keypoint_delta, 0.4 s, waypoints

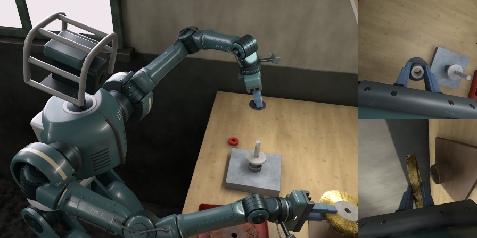R 389 838 684, 98 20 9, -19 98 -2, 18. L 260 757 1100, 30 95 -4, -12 0 -99, 30. Base. Camera 1800, -1 60 80, 100 2 0

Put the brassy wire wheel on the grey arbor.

R464448532494501523503467524 L499499500504500531497500470 B500500500
